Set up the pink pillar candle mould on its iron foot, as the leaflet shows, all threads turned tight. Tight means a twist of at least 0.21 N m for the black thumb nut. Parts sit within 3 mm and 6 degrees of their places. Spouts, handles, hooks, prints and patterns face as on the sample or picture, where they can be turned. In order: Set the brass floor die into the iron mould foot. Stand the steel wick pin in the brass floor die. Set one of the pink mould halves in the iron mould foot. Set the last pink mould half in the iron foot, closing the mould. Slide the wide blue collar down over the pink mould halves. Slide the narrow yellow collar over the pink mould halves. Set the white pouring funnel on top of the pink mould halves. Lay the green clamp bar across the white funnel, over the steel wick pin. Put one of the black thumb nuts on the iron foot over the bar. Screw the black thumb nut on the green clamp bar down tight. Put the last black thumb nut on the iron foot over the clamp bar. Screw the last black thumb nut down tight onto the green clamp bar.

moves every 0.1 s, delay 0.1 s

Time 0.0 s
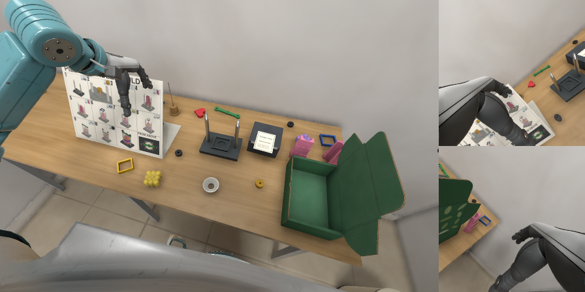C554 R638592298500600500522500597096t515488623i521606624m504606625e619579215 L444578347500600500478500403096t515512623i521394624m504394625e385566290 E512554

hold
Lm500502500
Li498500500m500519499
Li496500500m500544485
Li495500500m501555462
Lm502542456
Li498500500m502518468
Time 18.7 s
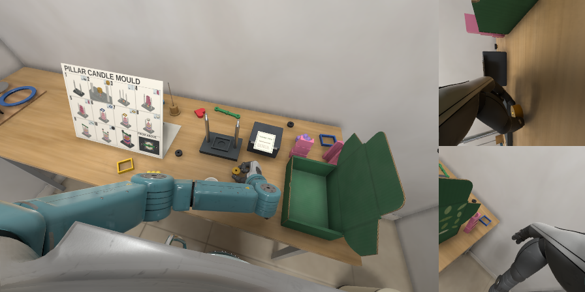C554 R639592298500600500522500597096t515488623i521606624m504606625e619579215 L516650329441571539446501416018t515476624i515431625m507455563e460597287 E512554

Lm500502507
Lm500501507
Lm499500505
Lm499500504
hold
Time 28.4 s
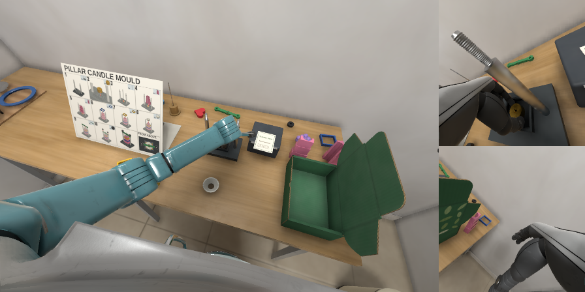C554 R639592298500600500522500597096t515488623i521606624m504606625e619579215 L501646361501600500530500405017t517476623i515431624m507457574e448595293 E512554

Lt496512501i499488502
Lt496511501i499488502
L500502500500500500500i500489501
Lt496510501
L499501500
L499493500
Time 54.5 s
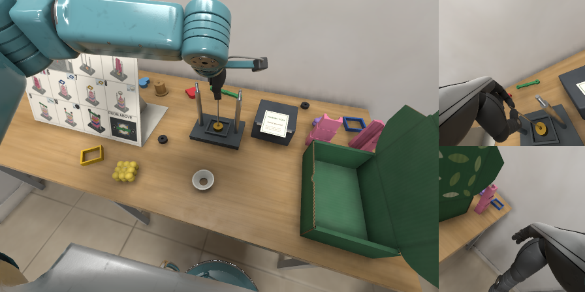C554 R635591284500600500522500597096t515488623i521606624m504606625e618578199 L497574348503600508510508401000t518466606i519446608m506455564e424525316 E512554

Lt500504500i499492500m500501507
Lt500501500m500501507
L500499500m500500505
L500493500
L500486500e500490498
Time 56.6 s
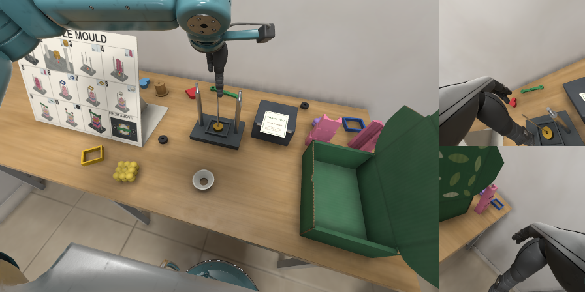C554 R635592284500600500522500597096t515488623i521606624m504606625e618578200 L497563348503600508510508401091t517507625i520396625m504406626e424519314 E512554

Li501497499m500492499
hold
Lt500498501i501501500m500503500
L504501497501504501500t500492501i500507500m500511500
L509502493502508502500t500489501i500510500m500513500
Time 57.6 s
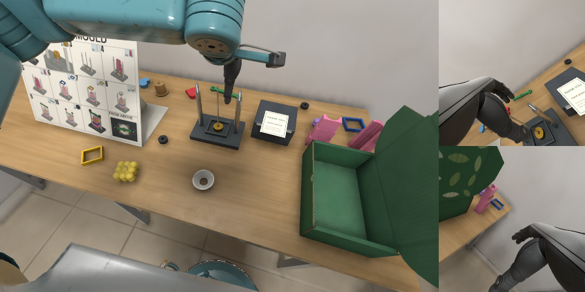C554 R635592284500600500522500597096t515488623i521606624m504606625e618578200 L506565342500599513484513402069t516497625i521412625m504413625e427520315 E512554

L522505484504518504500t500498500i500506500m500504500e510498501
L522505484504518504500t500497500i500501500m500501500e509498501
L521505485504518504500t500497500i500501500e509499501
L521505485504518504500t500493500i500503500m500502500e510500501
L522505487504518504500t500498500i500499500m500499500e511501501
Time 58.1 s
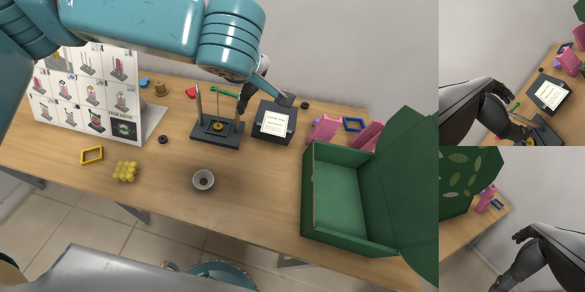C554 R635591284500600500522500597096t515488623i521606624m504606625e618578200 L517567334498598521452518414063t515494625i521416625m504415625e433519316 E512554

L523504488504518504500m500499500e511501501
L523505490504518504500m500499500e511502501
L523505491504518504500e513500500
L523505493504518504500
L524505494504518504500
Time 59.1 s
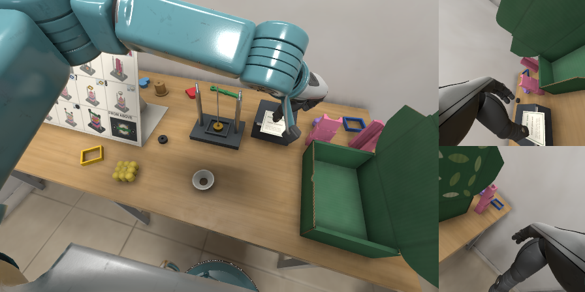C554 R635591284500600500522500597096t515488623i521606624m504606625e618578200 L542572327502593536408515464062t515492625i521415625m504415625e447521316 E512554

L527505504504518504500e518500497
L527505505504518504500
L527505506504518503500
L527506506504518504500
L527505507504518504500
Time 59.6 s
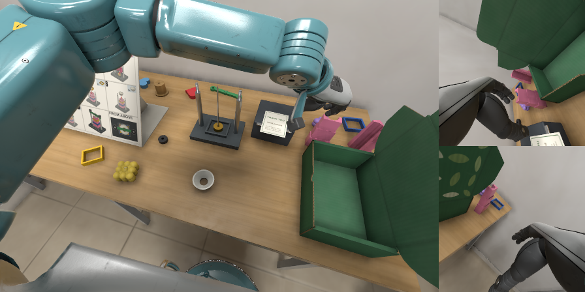C554 R635592284500600500522500597096t515488623i521606624m504606625e618578200 L557575330507591541400509497062t515492625i521415625m504415625e456522314 E512554

L528504506504518504500
L527504506504518503500e525521495
L525505506505517503500e525524494
L520505506504514503500e523517492
L516502504503511502500
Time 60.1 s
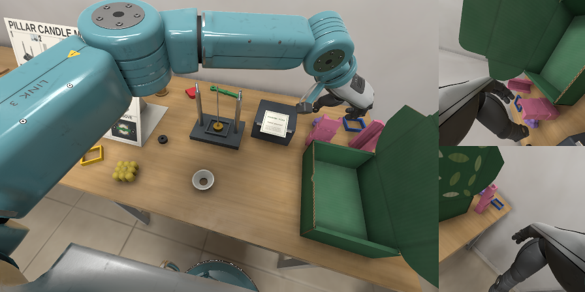C554 R635591284500600500522500597096t515488623i521606624m504606625e618578199 L571577332514589543404502528062t515492625i521415625m504415625e469530311 E512554

L509501501502506501500
hold
hold
hold
hold
L500508500
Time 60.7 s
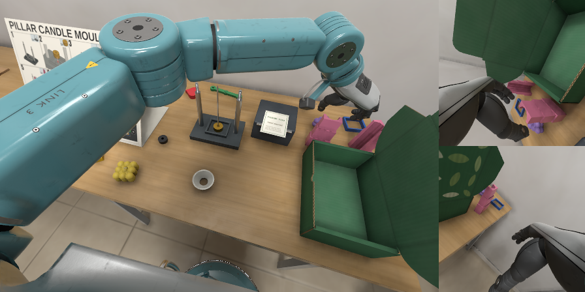C554 R635591284500600500522500597096t515488623i521606624m504606625e618578200 L574578333516588544406500535062t515492625i521415625m504415625e475532309 E512554

L500516500
L501521500
L501519500
L500512500
L500504500
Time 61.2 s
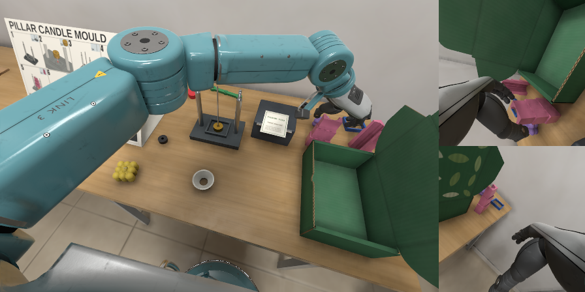C554 R635592284500600500522500597096t515488623i521606624m504606625e618578200 L574585333516588544406499535062t515492625i521415625m504415625e475537309 E512554

hold
Lt500498500i500503500m500503500
Lt500495500i500505500m500505500
Li500505500m500505500
Lt500496500i500505500m500505500
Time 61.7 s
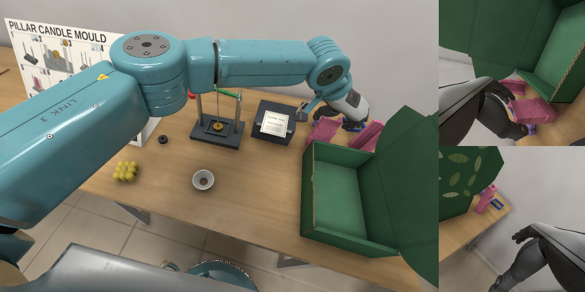C554 R635592284500600500522500597096t515488623i521606624m504606625e618578200 L574586333516588544406500535056t515489625i521418625m504418625e475537309 E512554

Lt500496500i500505500m500505500
Lt500496500i500505500m500505500
Lt500496500i500505500m500505500
Lt500496500i500505500m500505500
Lt500501500i500502500m500502500
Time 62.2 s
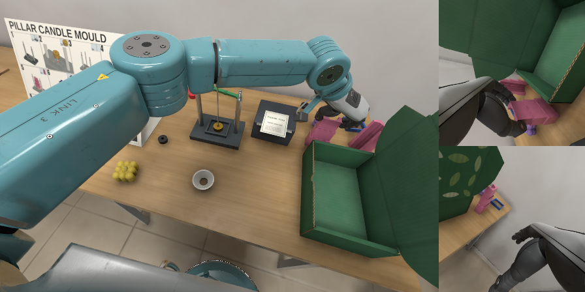C554 R635592284500600500522500597096t515488623i521606624m504606625e618578200 L575586333516588544406500535044t515484625i521425625m504425625e475537309 E512554

Lt500492499i500504499
Lt501484497i500508498m500503499
Lt501477495i500512497m500506498
Lt501479496
Lt501479496i499515497m500509498
hold
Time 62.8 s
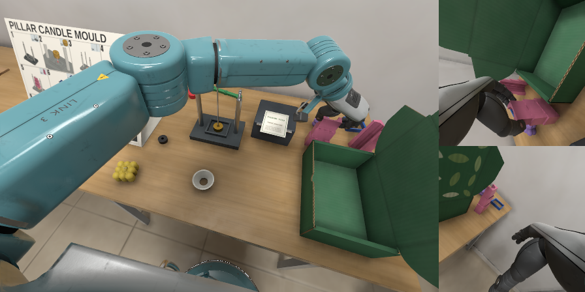C554 R635592284500600500522500597096t515488623i521606624m504606625e618578200 L574586333516588544406500535041t515482624i521427625m504426625e475537309 E512554

Lm500508498
Lt502478495i500514497
hold
L499495500
L499486501
L496475504500500502500
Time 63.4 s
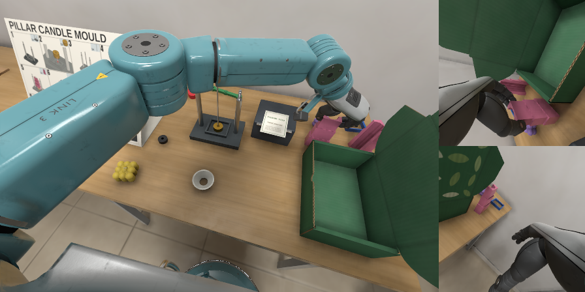C554 R635592284500600500522500597096t515488623i521606624m504606625e618578199 L574585333516588544406499535040t515482624i521427625m504427625e475537309 E512554

L491465508500501504500
L486458509499502505500
L482454507498503506500
L473461504498503505500
L460476503497502503500
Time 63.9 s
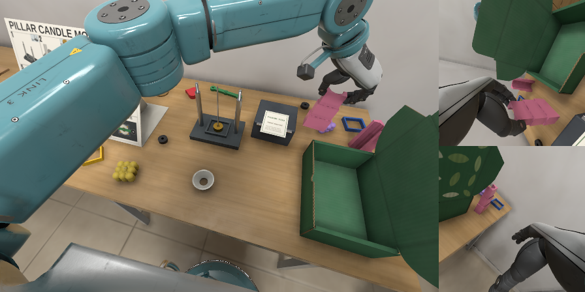C554 R635592284500600500522500597096t515488623i521606624m504606625e618578199 L568565336511590542408493539040t515482624i521427625m504427625e474528309 E512554

L449490502496502502500e451493517
L446496499496502501500
L447498494496501501500
L448500490496501501500
L448502487496501501500e446502503
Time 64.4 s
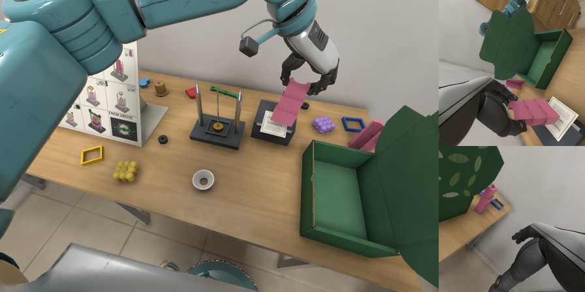C554 R635592284500600500522500597096t515488623i521606624m504606625e618578200 L542561336510592537409493542040t515482624i521427625m504427625e450525316 E512554

L448504485496500500500e448504500
L449506489497498499500e447506496
L448509497499495499500e448507492
L448511504501493498500e446507487
L449511508504493497500
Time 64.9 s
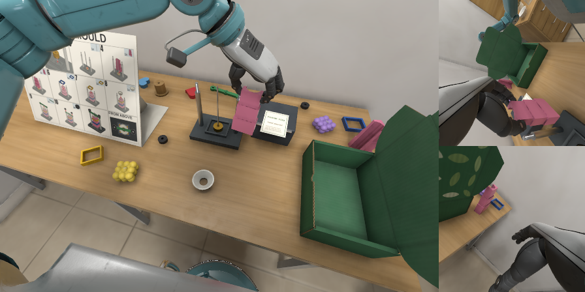C554 R635591284500600500522500597096t515488623i521606624m504606625e618578199 L514563332510593535408496538040t515482624i521427625m504427625e422527315 E512554

L455514513506493496500
L465519520507494495500
L478523521506496496500
L491525515
L499519506
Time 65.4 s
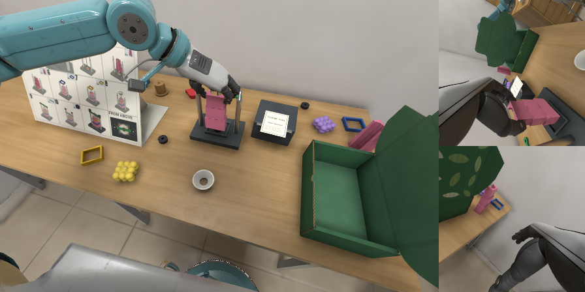C554 R635591284500600500522500597096t515488623i521606624m504606625e618578199 L496572341513588545404500529040t515482624i521427625m504427625e400534307 E512554

L501509502
hold
hold
hold
hold
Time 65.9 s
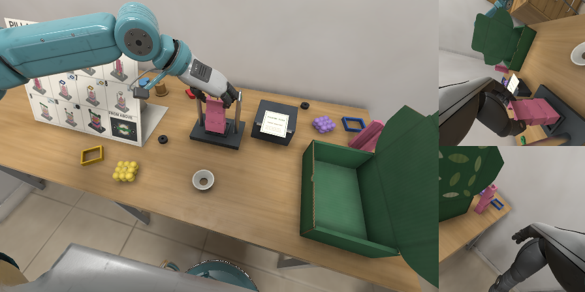C554 R635592284500600500522500597096t515488623i521606624m504606625e618578200 L496576342513588545404500529040t515482624i521427625m504427625e400537307 E512554

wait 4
L501502500
L502505501
L502505502
L501504502
L501502502
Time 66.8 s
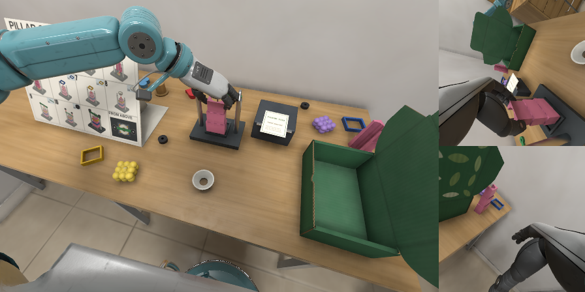C554 R635592284500600500522500597096t515488623i521606624m504606625e618578199 L497578342513588545404500528040t515482624i521427625m504427625e401537308 E512554

L501501502
L500500502
L500500502
L500502501
L500504500
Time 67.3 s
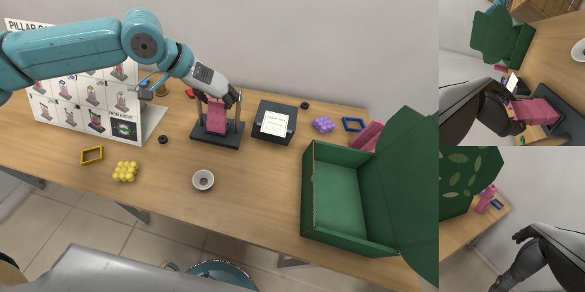C554 R635591284500600500522500597096t515488623i521606624m504606625e618578200 L497578343513588545404500529040t515482624i521427625m504427625e401538308 E512554

L500504500
hold
hold
hold
L500502499
L500505499500501501500t500484497i499510498m500506498
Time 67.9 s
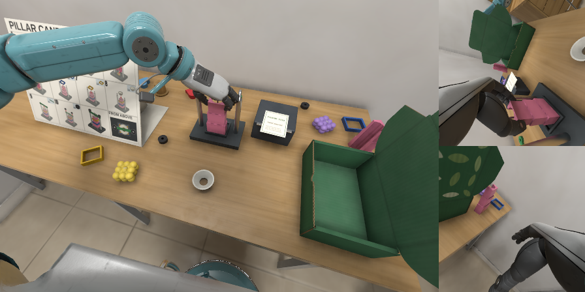C554 R635591284500600500522500597096t515488623i521606624m504606625e618578200 L497580343513588545404500529040t515482624i521427625m504427625e401539308 E512554

L499505500t500494499i500503499m500502499
Lt500501500i500499500m500499500
L500500500t500501500i500499500m500499500
Lt500502500i500498500m500498500
Lt500502500i500498500m500498500
Lt500505500i500495500m500494500
Lt500503500i500495500
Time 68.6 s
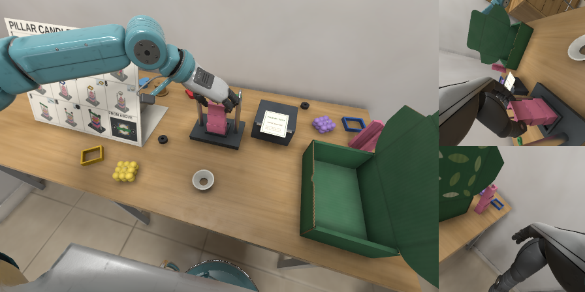C554 R635592284500600500522500597096t515488623i521606624m504606625e618578200 L497581343513589545404499529046t515485624i521424625m504424625e401539308 E512554

Lt500501500
Lm500496500
hold
Lm500495500
hold
Lm500495501
hold
Lm500495501
Rm500499500 Lm499495500
Ri498500500m500485500 Lm499494500
Ri496500500m500453485
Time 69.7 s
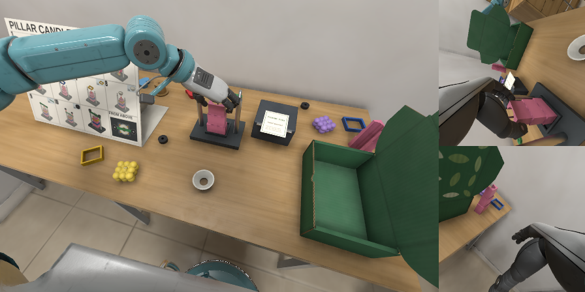C554 R635591284500600500522500597096t515488623i521606624m504606625e618578200 L497581343513589545404499529052t515488624i521419625m504420625e401539308 E512554

Ri495500500m501445465
Rm502458453
Ri498500500m502482464
Lm500494501
Rm501498494
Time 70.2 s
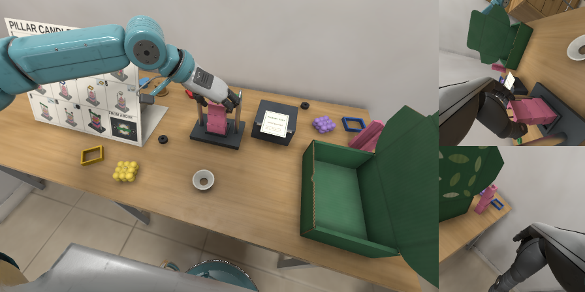C554 R635591284500600500522500597072t515488623i516604624m506545580e618578200 L497581343513589545404499529053t515488624i521419625m504420625e401539308 E512554

Lm500493501
R498498504500500501500t500505501i499495501m500500499 L502494500
R493494511500499504500t500511501i499489501 L502485500e501490501
R487488519501498507500t500512501i500488501 L500473498m499494500e498485499
R481484528502497509500t500513500i500487500 L496463495m498495500e496483497
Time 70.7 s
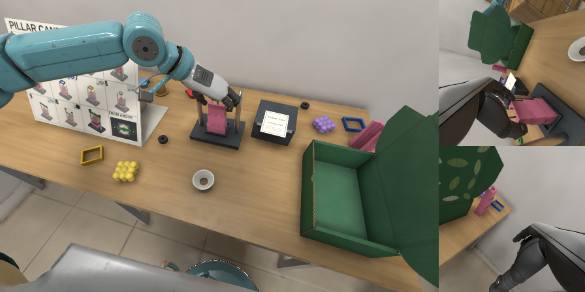C554 R634590286498600500522501598064t515493624i515599625m506544574e619577201 L497579343512589545404499530054t515488624i521419625m505418626e401538308 E512554

R477480534502496511500t500512500i500488500 L488460487m499501499e488483492
R475479536502496512500t500504500i500495500 L479460478m500505499e480483486
R474478537502496513500t500517499i501484499m500500498 L473462472
R474478537502497513500t500504500i500498500m500499500 L472463470499500500500
R474478537502497512500t501513499i501488499m500500499 L475468473
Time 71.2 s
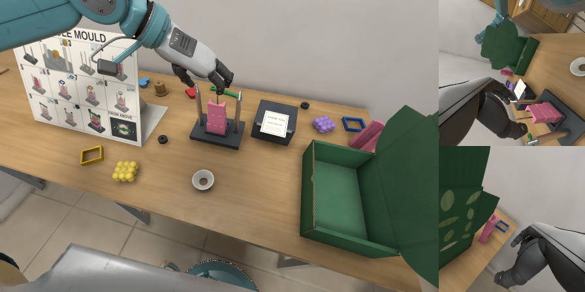C554 R621580303478598502515502599040t515509624i515583625m506544574e625568216 L489559335513588545404499529054t515488624i521419625m504418625e394529303 E512554

R474478538503496512500t500496500i500505500m500500501 L481475479
R474484537503496512500 L488485487
R475494536502496512500 L495493494
R481507527502497509500
R490517515502499505500
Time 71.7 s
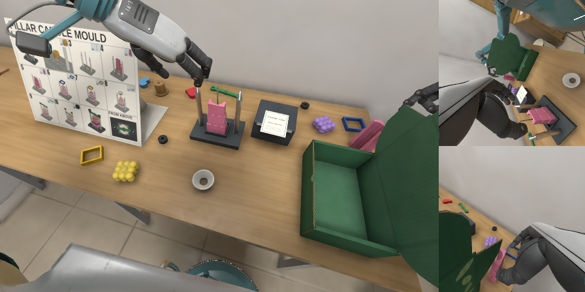C554 R607571323457590502508501600036t515512624i516582625m506544574e621568238 L480548325513589545404499529053t515488624i521419625m504418625e387526296 E512554

R497517505 L500500500
R500509500
R500502500500500500500
hold
hold
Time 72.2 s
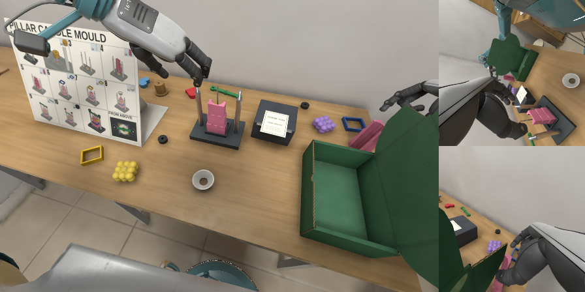C554 R604577327453588503507500600037t515511624i516582625m506544574e619571239 L480548325513589544404499529053t515488624i521419625m504418625e387526296 E512554

R500508499500501500500
R500516499
R500520500
R500519500
R500513500
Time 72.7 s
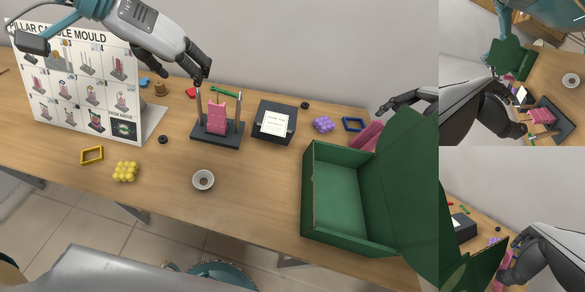C554 R604582327453588503508500600037t515511624i516582625m506544574e618574238 L480548325513589544404499529053t515488624i521419625m504418625e387526296 E512554

hold
hold
Rt500504500i500497500
Rt500506500i500495500
Rt500506500
Rt500504500i500495500
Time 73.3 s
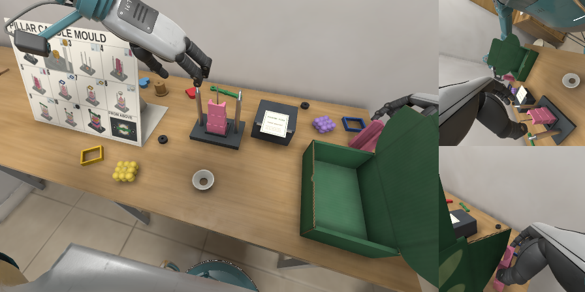C554 R604585327453588503508500600033t515514624i516580625m506544574e618575237 L480548325513589544404499529053t515488624i521419625m504418625e387526296 E512554

Rt500503500i500496500
Rt500503500i500496500
Rt500499500i500502500
Rt500506499i500494499m500500499
Rt501514498i501485498m500500497
Rt501521496i502479496
Rm500500497
Rt501522495i502479495m500500497
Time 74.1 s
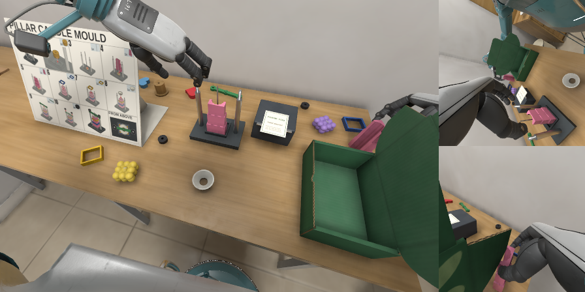C554 R604585327453588503508500600025t515519624i515574625m506544571e618575237 L480548325513589544404499529053t515488624i521419625m504418625e387526296 E512554

Rm500500497
Rm500500497
Rt502521495m500500497
hold
R501495500m500500497
R502485500
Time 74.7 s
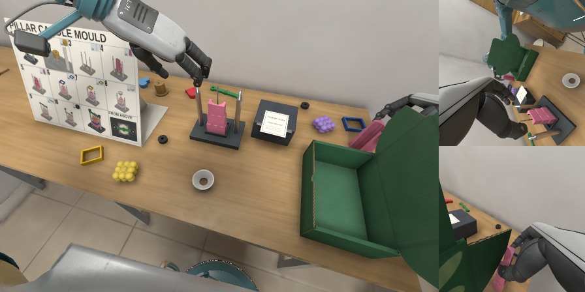C554 R604585326453588504508500600025t515519624i515574625m506544566e618575237 L480548325513589544404499529053t515488624i521419625m504418625e387526296 E512554

R503472499
R505460498m500501498
R506451498
R505447499
R502445499
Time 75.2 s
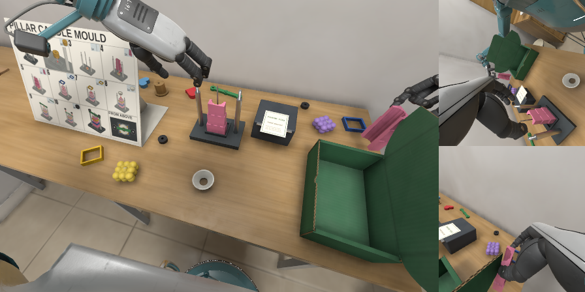C554 R606570326453588503508500600025t515519624i514574625m506545563e620568241 L480548325513589544404499529053t515488624i521419625m504418625e387526296 E512554

R501445499
R500445500
R499445500
R498445501e498461517
R497445501e499456511
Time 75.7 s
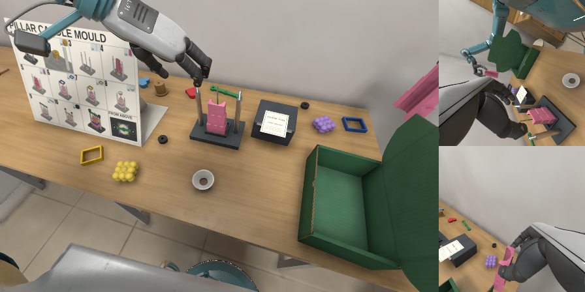C554 R607541326453588503508500600025t515519624i514574625m506545563e621552252 L480548325513589544404499529053t515488624i521419625m504418625e387526296 E512554

R494445501e497453510
R490445501501499500500e493453511
R482447503501496500500e488455511
R473451504501494500500e484456513
R465458505500492500500e480462514
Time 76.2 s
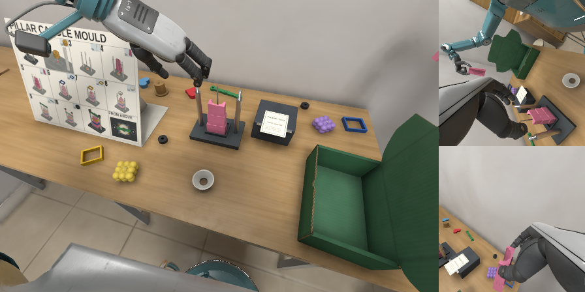C554 R602513327453588502505500600025t515519624i514574625m506545563e618528258 L480548325513589544404499529053t515488624i521419625m504418625e387526296 E512554

R457466505500489500500e478468514 Le500500500
R452474506501487500500e477474516
R449480506501486500500t500521495e475482517
R448485506500486500500e473484518
R447486506500486500500
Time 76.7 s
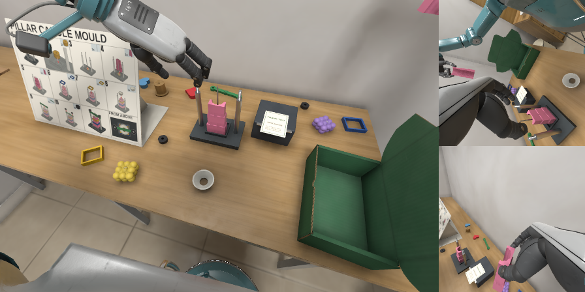C554 R580496329454588493485500599025t515519624i514574625m506545563e606512266 L480548325513589544404499529053t515488624i521419625m504418625e387526296 E512554

R447486506500486500500
R446486506500486501500
R447486506500486501500
R448487506501486500500
R454488505501488500500e459474502
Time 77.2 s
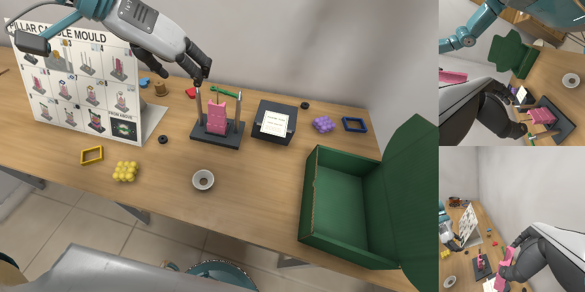C554 R552489332457588481460500592025t514519624i514574625m506545563e588502275 L480548325513589544404499529053t515488624i521419625m504418625e387526296 E512554

R464490504500491500500
R479493503500494500500
R491498501
Rt503521495
hold
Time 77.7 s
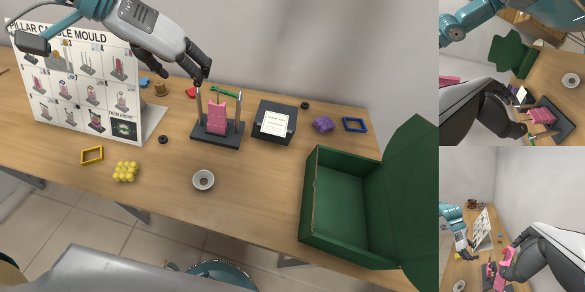C554 R536485334461588475447500584025t513519624i514574625m506545563e570492275 L480548325513589544404499529053t515488624i521419625m504418625e387526296 E512554

hold
L500488500
L500476500
L500463500e507482501
R500500500 L500456500
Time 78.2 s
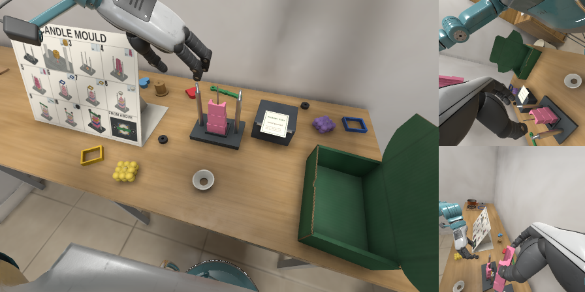C554 R536485334460588475447500585025t514519624i514574625m506545563e570492275 L481543325513589544404499530053t515488624i521419625m504418625e388524297 E512554

L500458500
L500469500
L500483500
hold
hold
